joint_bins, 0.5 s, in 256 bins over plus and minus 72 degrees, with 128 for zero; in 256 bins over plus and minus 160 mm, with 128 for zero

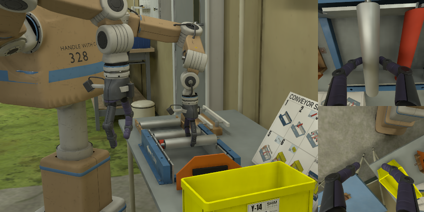R joints 122 37 -124 107 -70 20 62, 387 -294 295, 0 0 -100, -8 100 0, 50, tips 0 -34 146, 0 33 146. L joints 76 42 -104 107 -70 -17 102, 324 285 93, 0 0 -100, -63 77 0, 31, tips 0 24 146, 0 -24 146. Torso joints 621. Base. Camera 915 -1106 613, -45 86 -24, 89 45 -3

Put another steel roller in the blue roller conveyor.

128 128 128 128 128 128 128 102 128 128 128 128 128 128 122 126 127 121 134 125 122 32 128 129 128 128 126 129 128 128 128 128
